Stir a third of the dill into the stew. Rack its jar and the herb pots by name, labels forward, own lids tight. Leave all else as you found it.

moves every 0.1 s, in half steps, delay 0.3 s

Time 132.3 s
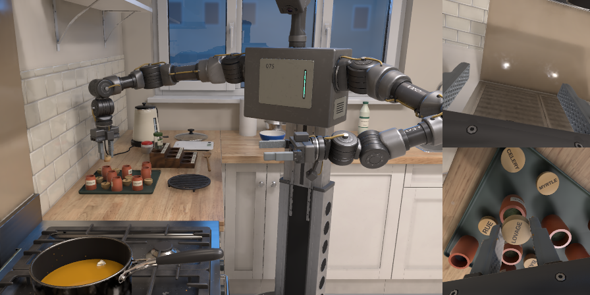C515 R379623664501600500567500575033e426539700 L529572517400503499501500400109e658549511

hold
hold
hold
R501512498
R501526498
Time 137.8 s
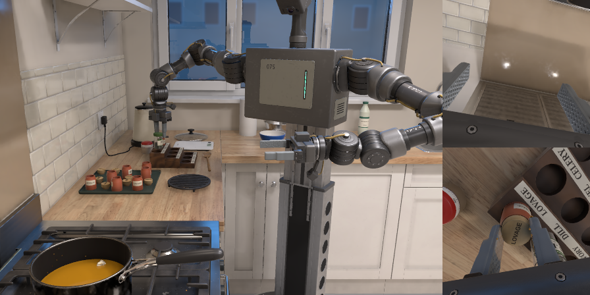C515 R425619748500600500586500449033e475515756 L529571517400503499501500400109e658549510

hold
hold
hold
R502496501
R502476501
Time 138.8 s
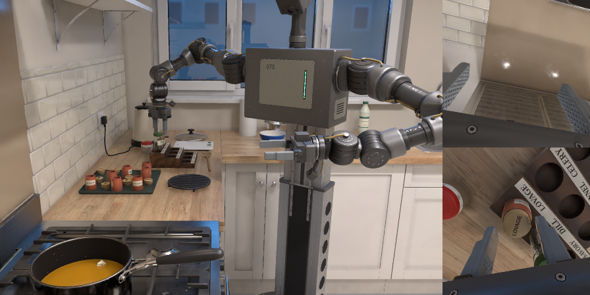C515 R424613747500600500586500449047e476513756 L529571517400503499501500400109e658549510

R408488390e403510443
R404508385e397524434
R408528387
R411542392
R415552395499502502500
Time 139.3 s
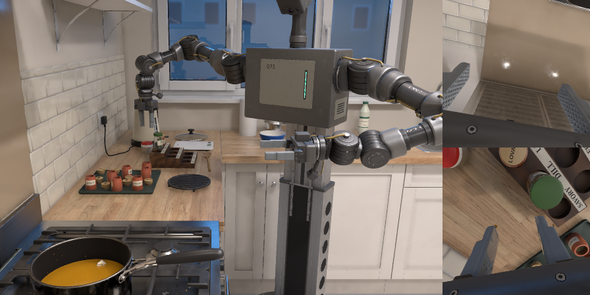C515 R408603729500600501586500449047e464509749 L529571517400503499501500400109e658549511

R415556398
R414560396
R414560396
R419558403
R428552411e445562365
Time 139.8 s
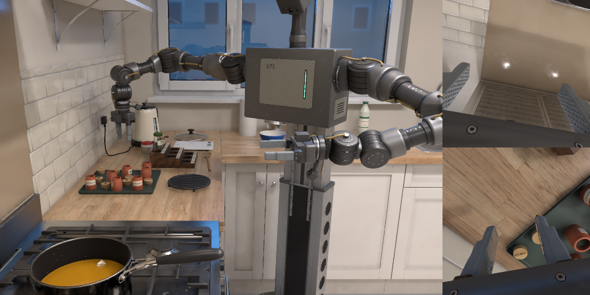C515 R387614703500600500586500449047e440523730 L529571517400503499501500400109e658549511

R443540431502500501500e462536379
R460526453e473516406
R476512478
R490502493
hold
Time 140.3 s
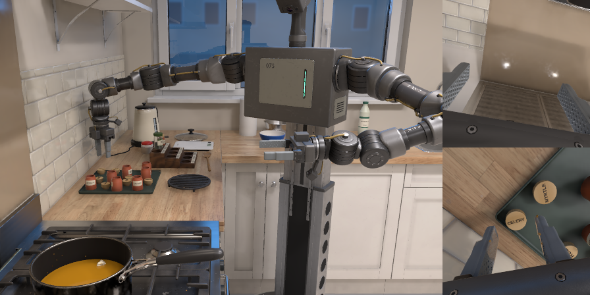C515 R369627681501600500586499448047e424541695 L529572517400503499501500400109e658549511

hold
hold
R500516500
R500534500
R500552500
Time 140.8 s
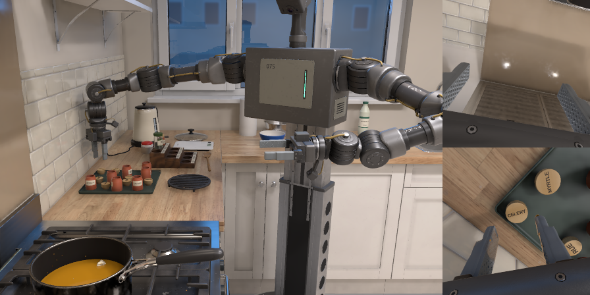C515 R368628680500600500586500449047e424541692 L529571518400503499501500400109e658549511

R499558502
R499552502
R499540502
R500522500
R501510498499500502473
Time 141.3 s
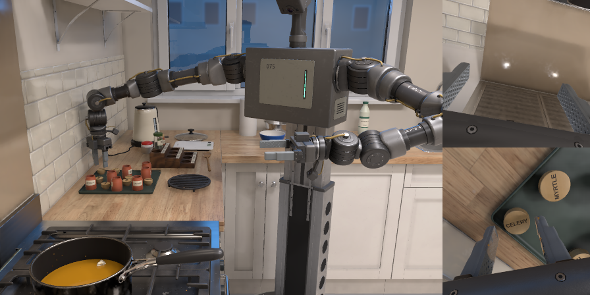C515 R368638680500600500586500449047e424546688 L529572517400503499501500400109e658549511

hold
hold
hold
R500496500
R501474498
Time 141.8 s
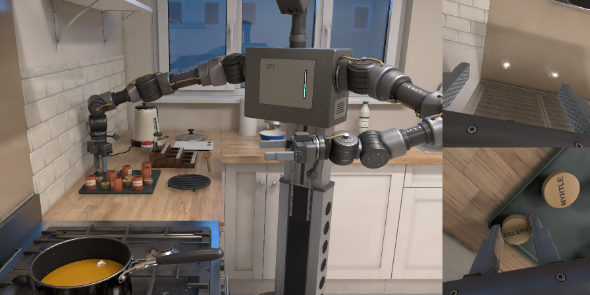C515 R368642680500600500586500448033e424550685 L529571517400503499501500400109e658549511

R508452496
R530436492
R552428485
R575428479
R598436468
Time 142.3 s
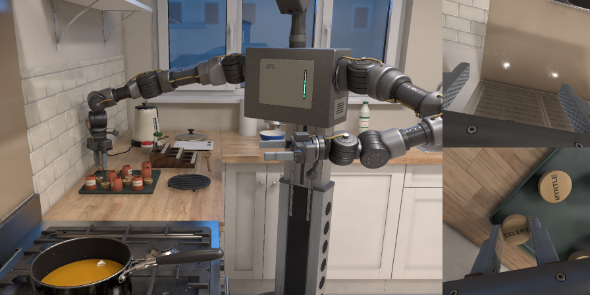C515 R368636679500600500586500448032e424547689 L529572517400503499501500400109e658549511

R618448460
R634470454
R640492453
R638508455
R625514460
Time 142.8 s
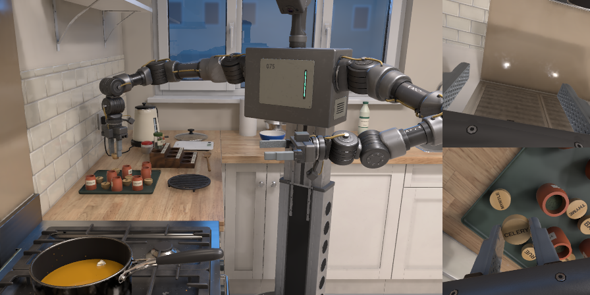C515 R390621672498600500586501448032e430536712 L529571517400503499501500400109e658549511

R597514470
R564512478
R532508488
hold
R503500499
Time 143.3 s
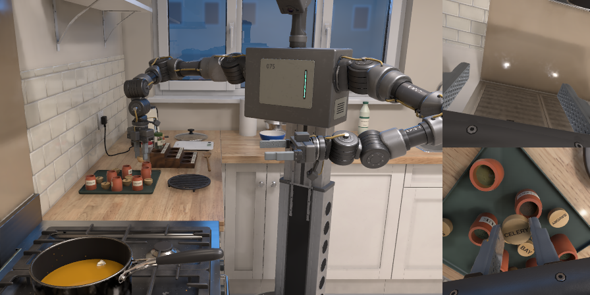C515 R418623663499600500586501449032e433533718 L529571517400503499501500400109e658549511

hold
R501500498
R501510498500498500500
R503522499
R503528499
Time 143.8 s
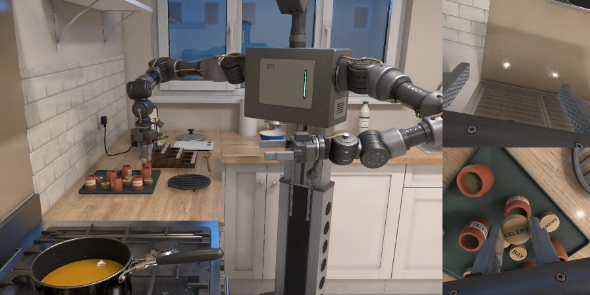C515 R421623662500600500586500448032e432533717 L529571517400503499501500400109e658549511

R500528500
R500528500
R501530503
R500532500
R500534500
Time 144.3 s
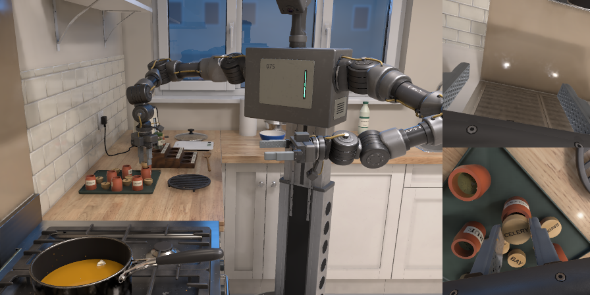C515 R421629662500600500586500449032e432535716 L529571517400503499501500400109e658549511

R500538500
hold
R499522502
R499500502
R499478502
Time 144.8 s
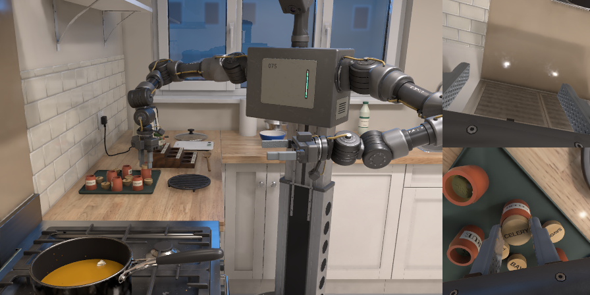C515 R421632662498600499586501449033e432537715 L530571517400503499501500400109e658549511

R499452502
R503436499
R504438501
R503460499
R498482499
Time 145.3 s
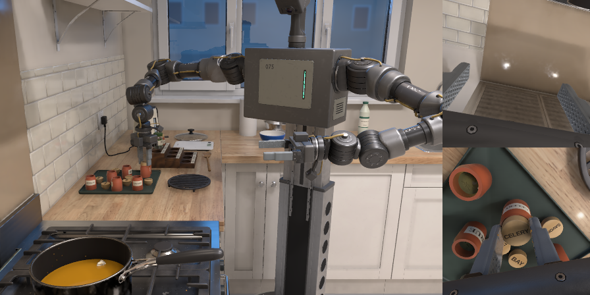C515 R420627662500600500586500449033e432535716 L528572517400503499501500400109e658549510

hold
hold
hold
hold
R510486517500506500500
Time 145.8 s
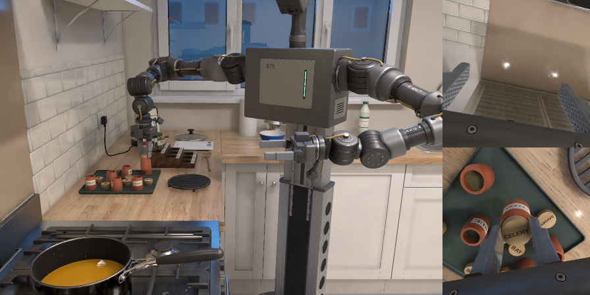C515 R421620662500600500586500449033e433533718 L529572517400503499501500400109e658549511

R518472537501512498500
R530452565501520498500
R542440587500526500500e556436580
R551448613500532500500e579416596
R554466625500536500500
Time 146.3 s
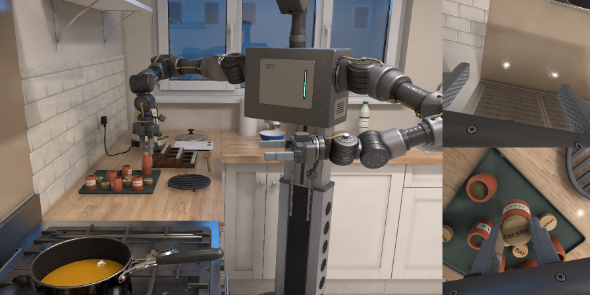C515 R423616666500600500583500445033e434530721 L529572517400503499501500400109e658549511

R550484635501536498500
R542494636500534500500
R534500640500534500500e611438567
R530500643500536500500e612454560
R525502644500536500500e604468550
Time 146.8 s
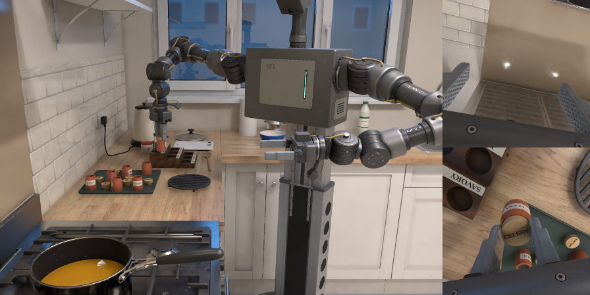C515 R435607694500600500565500424033e453511741 L529571517400503499501500400109e658549511

R519502645500534500500e592476539
R511506642500534500500e577484529
R506510628500530500500e554498520
R502524596503524499500e529512515
R500536563503516499500
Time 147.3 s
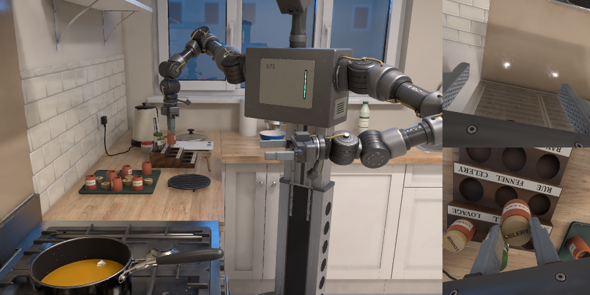C515 R441608729500600500540500408033e479500755 L529571517400503499501500400109e658549511

R498550530
R499554512
R500548500
R501536498
R501528498
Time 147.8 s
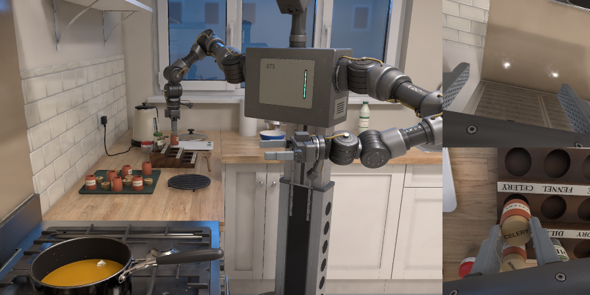C515 R442616747501600500526500403033e486503758 L529571517400503499501500400109e658549511

R502524501
R500516500
hold
hold
R498504499500500500514
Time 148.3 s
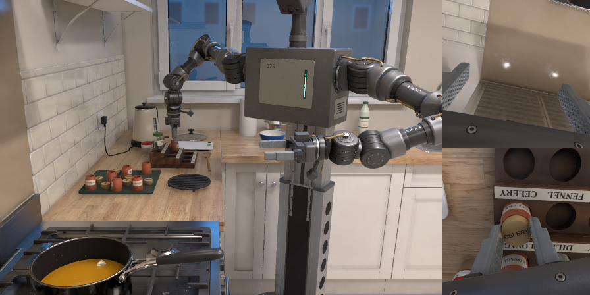C515 R442625747501600500526500403033e482509759 L529571517400503499501500400109e658549511

hold
hold
hold
R500496500
R502474501
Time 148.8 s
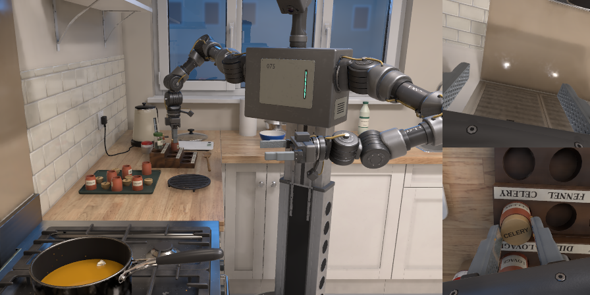C515 R442625747500600501526500403044e482510759 L529572517400503499501500400109e658549511

R501450498
R496428488500494500500
R490416469500482500500
R476414437500462500500e494448481
R461422405500442500500e468458473
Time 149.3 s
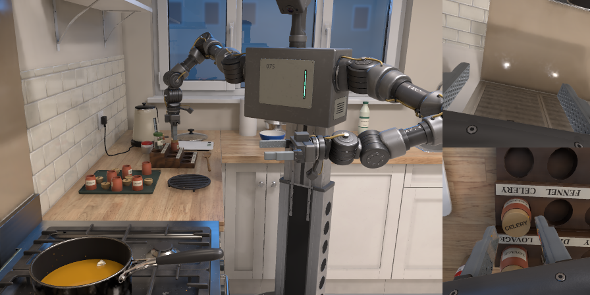C515 R442617746500600500527500404047e484504758 L529571517400503499501500400109e658549511

R451444381498430499500e439478465
R446470370498424499500e418494457
R444500364498424499500e399522452
R444522364500426500500e392546449
R447538366500428500500
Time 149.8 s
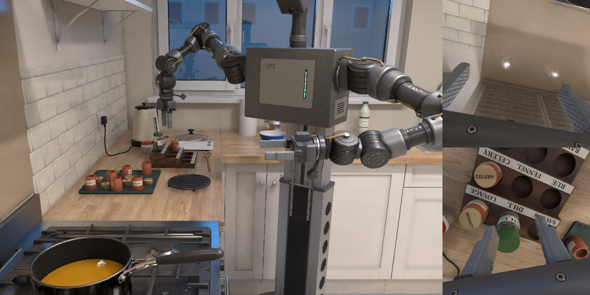C515 R434601728500600501562500422047e479496753 L529571517400503499501500400109e658549511

R447548369500428500500
R449554370500428500500
R448556371500428500500
R450558373499428502500
R450558375499430502500
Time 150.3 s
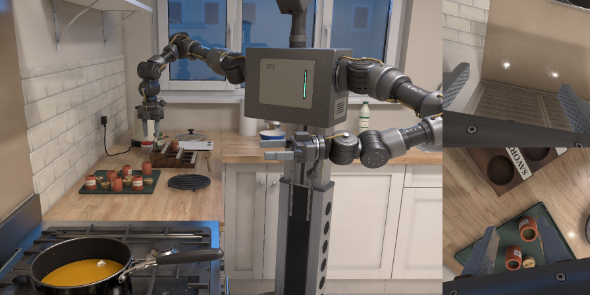C515 R421608695500600501596500473047e453507740 L529571517400503499501500400109e658549511

R454558380499432502500
R458554393500438500500
R468542417502452501500
R477528442501466503500
R489514470499482502500
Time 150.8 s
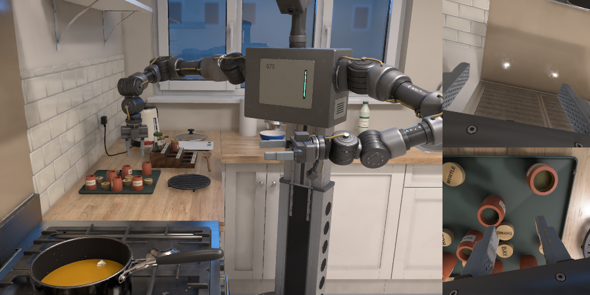C515 R408623665500600500595500531047e433532719 L529571517400503499501500400109e658549511

hold
hold
hold
hold
R498516499
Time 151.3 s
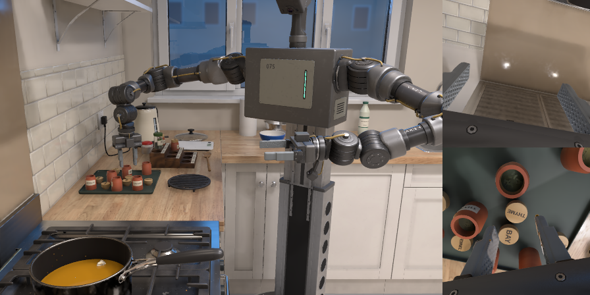C515 R404628655500600500586500550047e429543707 L529571517400503499501500400109e658549511

R498534499
R500552500
R500558500e497516486
R500552500e500516490
R500540500
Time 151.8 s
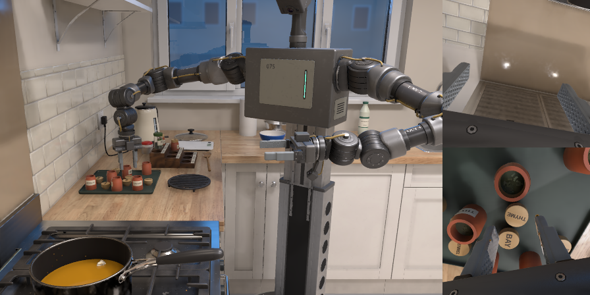C515 R404632655500600500587500550047e429544707 L529572517400503499501500400109e658549511

R502524501
R500510500500500500473
hold
hold
hold
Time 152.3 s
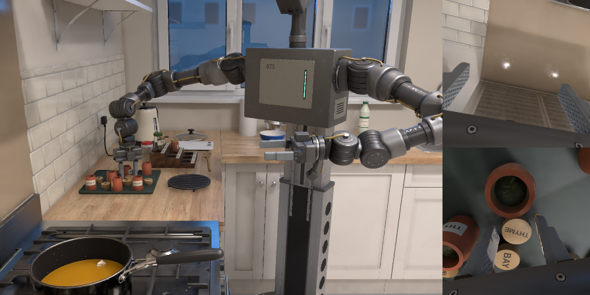C515 R404642655500600500587500550047e429548705 L529572517400503499501500400109e658549511

hold
hold
R500494500
R500472500
R500446500
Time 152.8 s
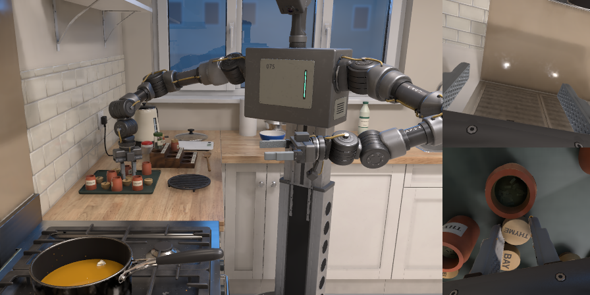C515 R404642655500600500587500550032e429548704 L529571517400503499501500400109e658549511

R497420498
R490412493500490500500e493458503
R472428488500450500500e489460488
R456458479500406500500e482466466
R442484475501382498500e481478450
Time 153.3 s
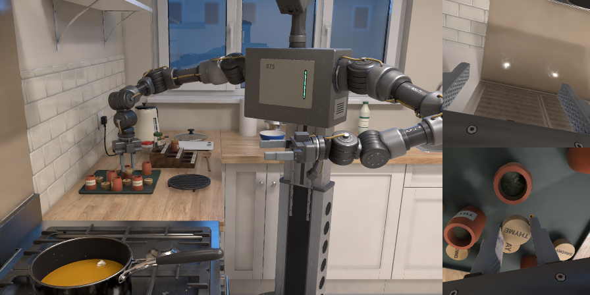C515 R404631655500600500586500550032e429545706 L529571517400503499501500400109e658549511

R436496473502378501500e482484446
R444500478501398503500
R461500483499424502500
R480500491500458500500
hold
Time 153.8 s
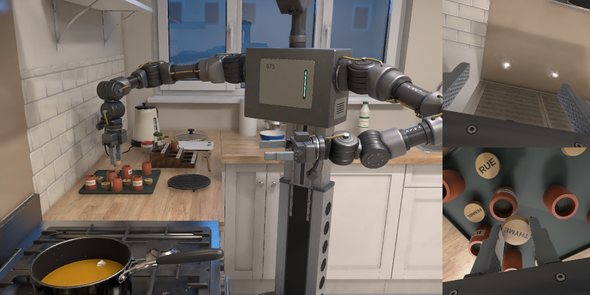C515 R392623650500600500524500597032e425537698 L529572517400503499501500400109e658549511

hold
hold
R502514501
R502526501
R502532501500498500500
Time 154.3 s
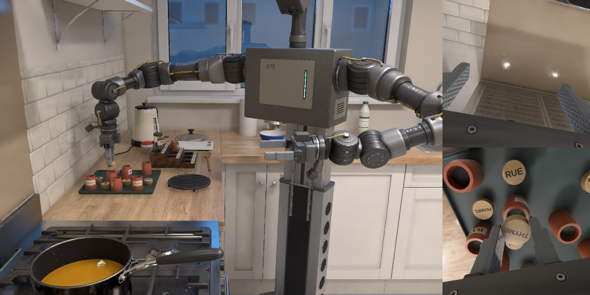C515 R388623648500600500498500600032e423537693 L529571517400503499501500400109e658549511

R500528500
R500530500499500502500
R501532498
R502534501
R500538500
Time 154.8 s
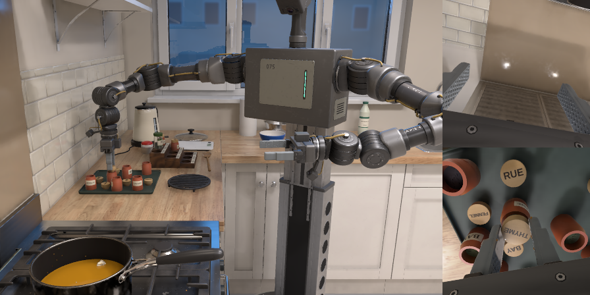C515 R388629648500600500498500600032e423539692 L529572517400503499501500400109e658549511

R500540500
R499536502
R499518502
R499496502
R499470502
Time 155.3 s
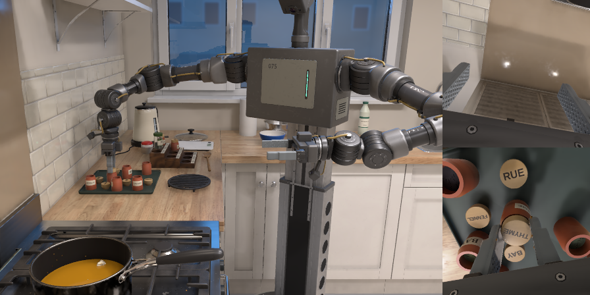C515 R388632648498600499499501600033e424541692 L530571517400503499501500400109e658549511

R500446500
R503434499e499468509
R504442501e498468506
R503466499e497480501
R500488500e497494498
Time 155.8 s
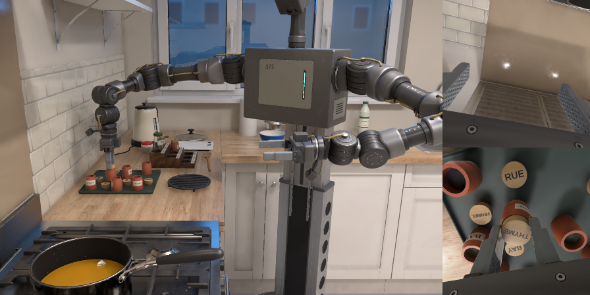C515 R388626648499600500498500600033e424539693 L528572517400503499501500400109e658549510

Re498498499
hold
hold
R503498499500500500500
hold
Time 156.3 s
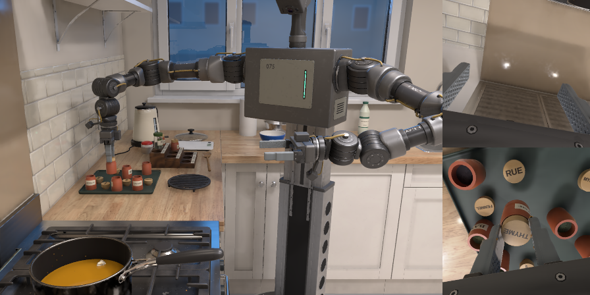C515 R388620648500600500498500600033e423535694 L529572517400503499501500400109e658549511

hold
hold
hold
hold
R516486516500510500500
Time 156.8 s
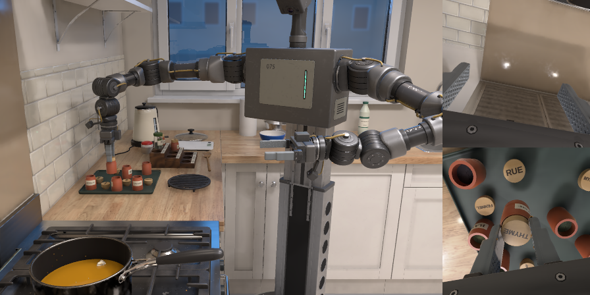C515 R388620648500600500498500600033e423535694 L529571517400503499501500400109e658549511

R533474533500524500500e514478551
R555456558495542504500
R572446575489556505500
R585446591485566507500
R593456601485570507500
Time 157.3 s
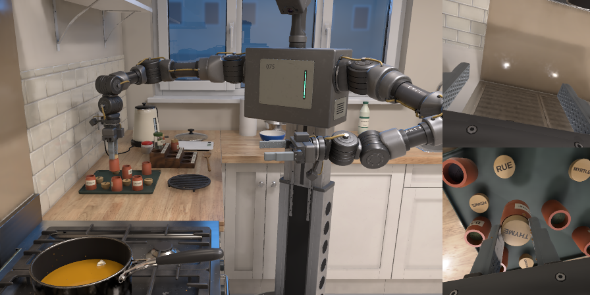C515 R392617652499600500508500600033e424533698 L529572517400503499501500400109e658549511

R596476608485572507500
R593494611487572505500e608458628
R592502617489570502500e616452617
R591500621492570502500e622454601
R590498623493570500500e628466589
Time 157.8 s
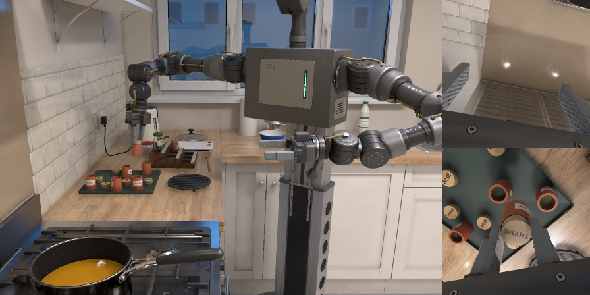C515 R413607675489599491559513579033e441527731 L529571518400503499501500400109e658549511

R586500625497570498500e632470579
R582504627499570494500e628474562
R581508629500570490500e629478553
R578514630499570487500e622482538
R575518630500568486500e613486530
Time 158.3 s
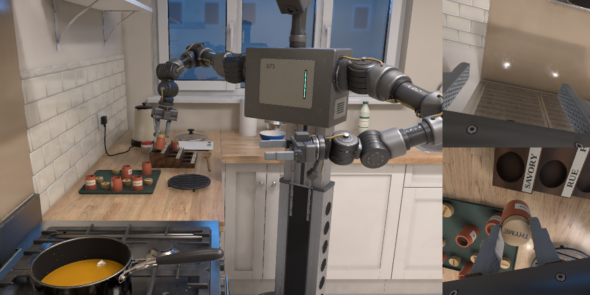C515 R434608704484598494593517532033e471518755 L529571518400503499501500400109e658549511

R573524631500568483500e598492520
R565528620500564483500e576500514
R550538596500552486500e546504507
R534544567500536490500e512496501
R517552536501520496500e485496497
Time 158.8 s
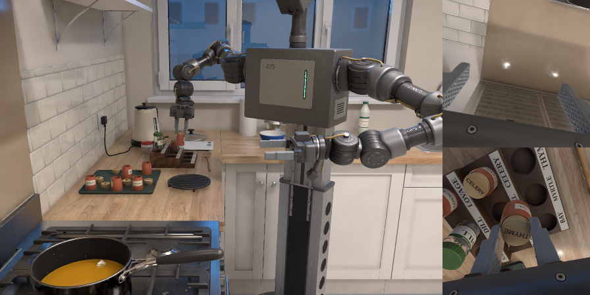C515 R453612735494600500597506475033e501514764 L529571517400503499501500400109e658549510

R505556513501508498500e471502497
R502550501
R500540500
R502532501
R500526500
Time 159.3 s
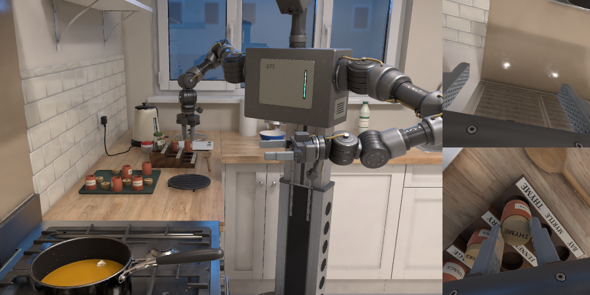C515 R459624747500600500588500453033e504514765 L529572517400503499501500400109e658549511

R501516498
hold
R500500500
hold
hold
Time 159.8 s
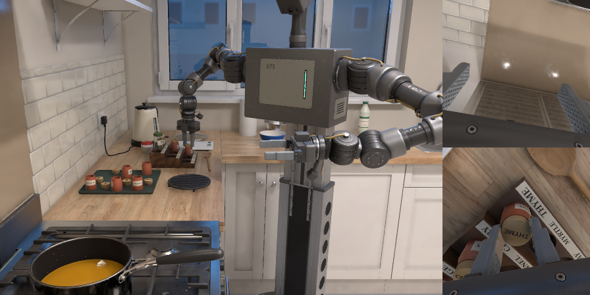C515 R460631747500600500588500453033e501519765 L529571517400503499501500400109e658549511

R500500500500500500514
hold
hold
hold
hold
